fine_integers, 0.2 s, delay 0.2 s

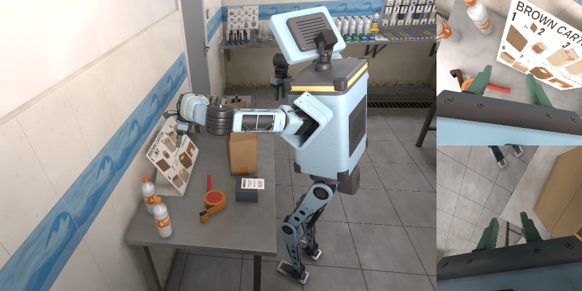R 300 -148 357, -3 1 -100, 31 95 0, 42. L 525 451 316, 24 24 -94, 68 -74 -2, 65. Base. Camera -366 1195 1044, 54 -63 -56, -78 -62 -7
29987,-14814,35747,-4908,-30743,-30,4166,52546,45107,31571,-27647,-10717,-4740,6473,0,0,0

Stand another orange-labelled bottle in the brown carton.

29965,-14818,35728,-4920,-30747,-39,4166,53859,55407,30895,-27612,-10720,-4777,6473,-1,10,1
